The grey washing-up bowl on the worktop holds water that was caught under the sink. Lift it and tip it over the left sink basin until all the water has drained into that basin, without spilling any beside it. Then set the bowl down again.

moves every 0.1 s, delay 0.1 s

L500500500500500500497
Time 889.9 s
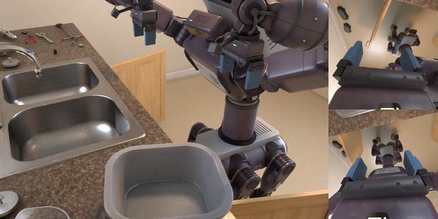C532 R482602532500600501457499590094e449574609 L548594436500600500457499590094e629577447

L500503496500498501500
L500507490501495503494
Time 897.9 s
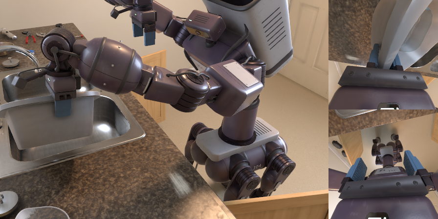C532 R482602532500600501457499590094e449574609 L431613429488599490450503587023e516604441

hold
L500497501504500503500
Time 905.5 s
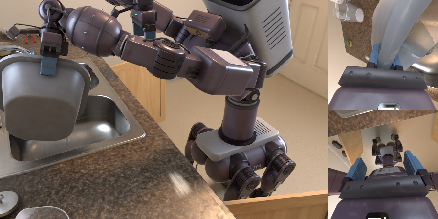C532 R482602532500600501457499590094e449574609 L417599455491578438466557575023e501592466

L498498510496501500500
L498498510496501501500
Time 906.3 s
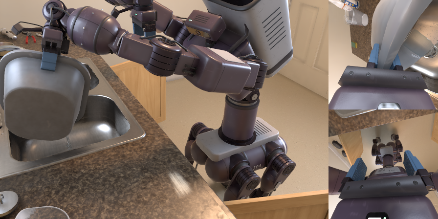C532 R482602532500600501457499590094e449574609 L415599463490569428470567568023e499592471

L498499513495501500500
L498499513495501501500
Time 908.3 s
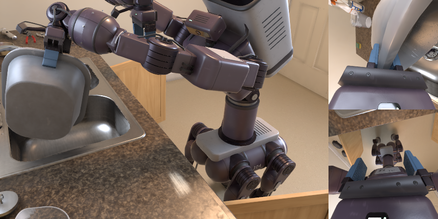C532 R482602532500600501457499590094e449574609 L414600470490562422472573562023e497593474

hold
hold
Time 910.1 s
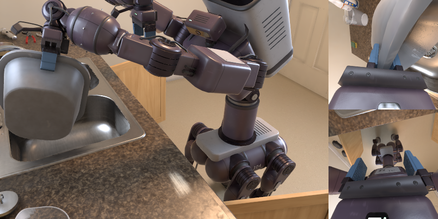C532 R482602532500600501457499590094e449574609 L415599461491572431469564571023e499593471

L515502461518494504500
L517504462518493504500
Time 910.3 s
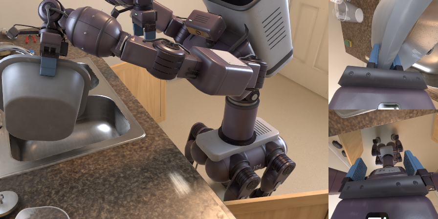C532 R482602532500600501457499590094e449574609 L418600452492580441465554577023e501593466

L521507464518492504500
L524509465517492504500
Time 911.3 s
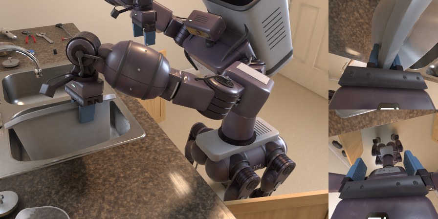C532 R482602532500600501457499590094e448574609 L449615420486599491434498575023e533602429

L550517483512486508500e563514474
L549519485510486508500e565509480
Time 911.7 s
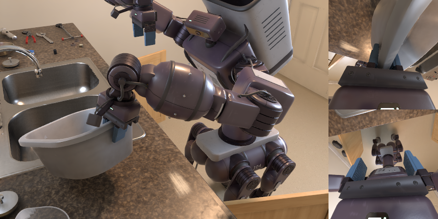C532 R482602532500600501457499590094e448574609 L469623413476597503422479559023e558608418

L551516489508485509500
L551517489507485509500
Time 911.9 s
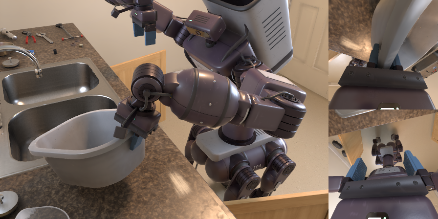C532 R482602532500600501457499590094e449574609 L480627410471595506418472549023e573608416

L551517489507484509500
L551515489506484509500
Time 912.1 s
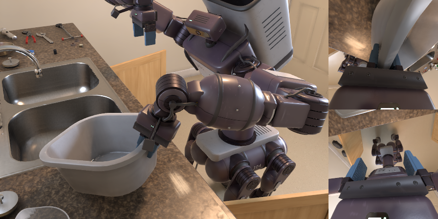C532 R482602532500600501457499590094e448574609 L490631408465593507415465538023e587606416

L552515490505483509500
L551516490504483508500
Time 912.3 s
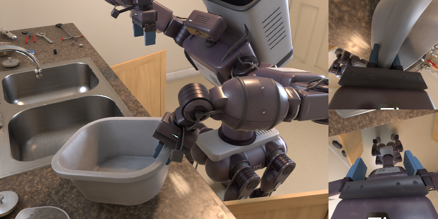C532 R482602532500600501457499590094e448574609 L501635405458591507413458526023e601601420

L550518489503482508500
L548519488503482507500
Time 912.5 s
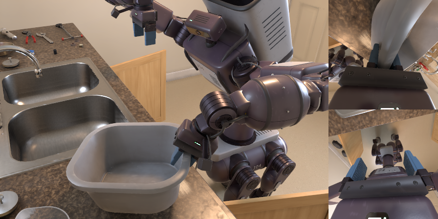C532 R482602532500600501457499590094e449574609 L511639403453588504413453513023e613595426

L543521488502484507500
L535522489501487505500
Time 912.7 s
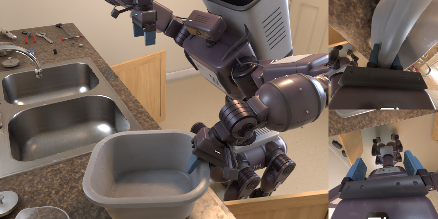C532 R482602532500600501457499590094e448574609 L521643400449586499414449501023e622590433

L522520493501492504500
L511514497500496502500e506502503
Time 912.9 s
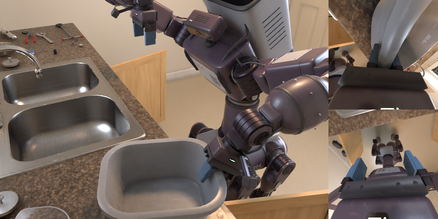C532 R482602532500600501457499590094e448574609 L527648398447585495416447493023e627587437

L503506499500499502500e503504500
hold
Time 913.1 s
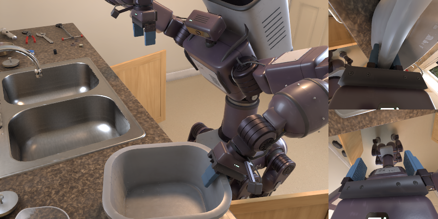C532 R482602532500600501457499590094e449574609 L529651398445583494417444492023e629588438

hold
L500500501
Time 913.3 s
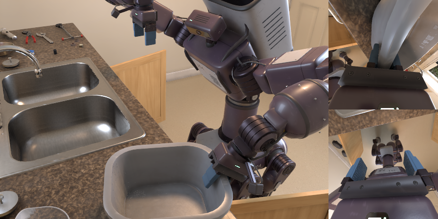C532 R482602532500600501457499590094e449574609 L529651398445583494417444492023e629588438

hold
L501501500501500499529
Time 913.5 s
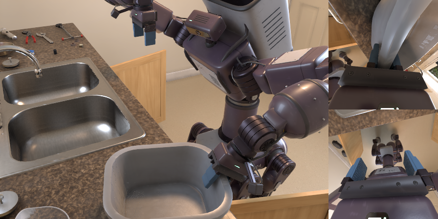C532 R482602532500600501457499590094e448574609 L529651398445583494417444491023e629588438

L500501500
hold
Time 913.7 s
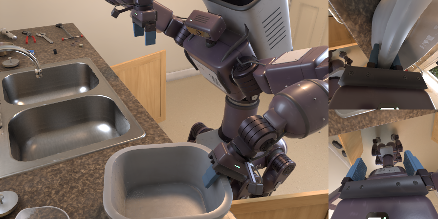C532 R482602532500600501457499590094e449574609 L529651398445583494417445491023e629588438

hold
hold
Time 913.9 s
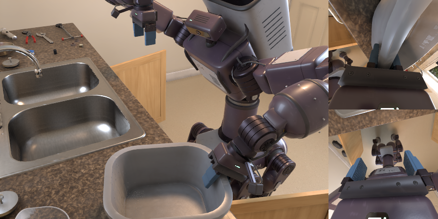C532 R482602532500600501457499590094e449574609 L529651398445583494417445491027e629588438

hold
hold
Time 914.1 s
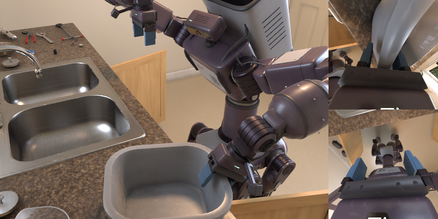C532 R482602532500600501457499590094e448574609 L529651398445584494417445491052e628588438

hold
L503495500500500500512
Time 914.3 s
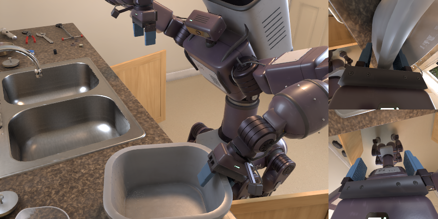C532 R482602532500600501457499590094e448574609 L529651398445584494417445491052e628588438

L509486501
L516474503
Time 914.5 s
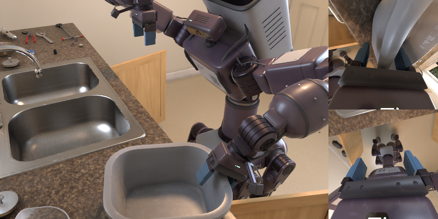C532 R482602532500600501457499590094e448574609 L530650398446584494417445491064e629588438

L524462504
L529454505
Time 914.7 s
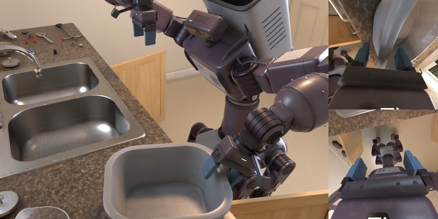C532 R482602532500600501457499590094e448574609 L533644398445584494417445491064e632587441

L531452506
L527456507e521500522
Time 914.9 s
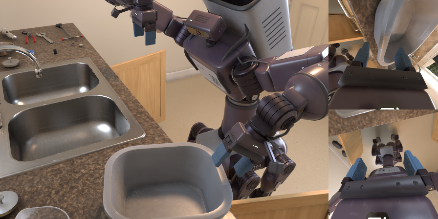C532 R482602532500600501457499590094e449574609 L540634399445584494417445491064e637585446

L521465507e517508513
L514477505e512511506
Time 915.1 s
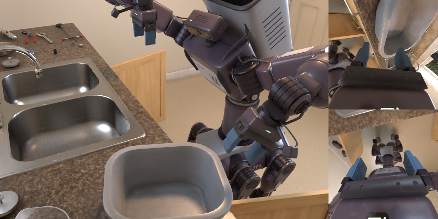C532 R482602532500600501457499590094e449574609 L545625401445583494417445491064e641585451

L507490502e505507502
hold
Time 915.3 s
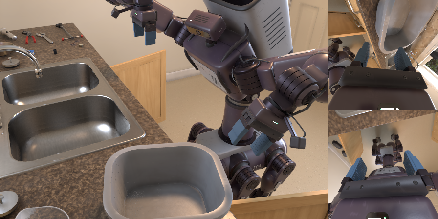C532 R482602532500600501457499590094e449574609 L548622401445584494417445491064e644587453

hold
hold
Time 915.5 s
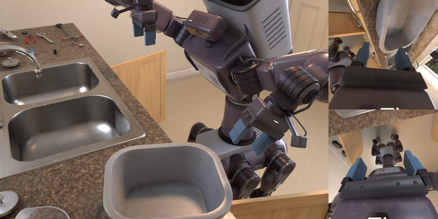C532 R482602532500600501457499590094e448574609 L548622401446584494417445491064e644588453

hold
hold
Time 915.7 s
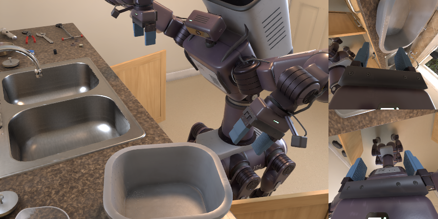C532 R482602532500600501457499590094e448574609 L548621401445584494417445491064e644588453

hold
hold
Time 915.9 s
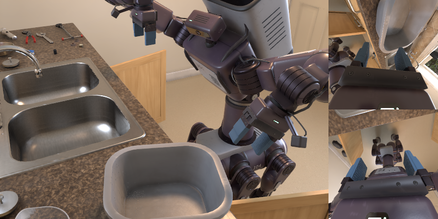C532 R482602532500600501457499590094e448574609 L548622401445584494417445491064e644588453

hold
hold
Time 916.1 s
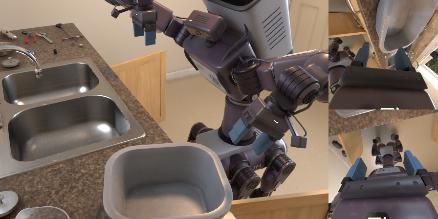C532 R482602532500600501457499590094e448574609 L548622401445584494417445491064e644588453

hold
hold
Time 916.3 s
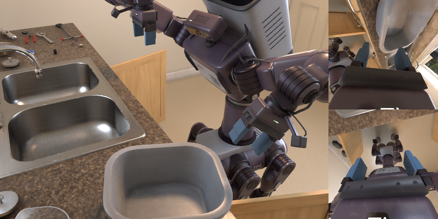C532 R482602532500600501457499590094e448574609 L548622401445584494417445491064e644588453

hold
hold
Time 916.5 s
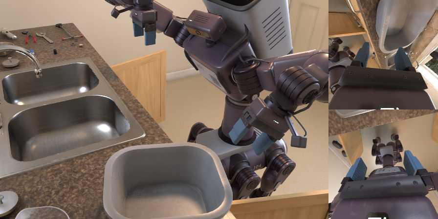C532 R482602532500600501457499590094e448574609 L548622401445584494417445491064e644588453

hold
hold
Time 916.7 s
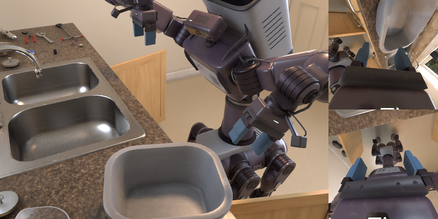C532 R482602532500600501457499590094e448574609 L548622401445584494417445491064e644588453

done
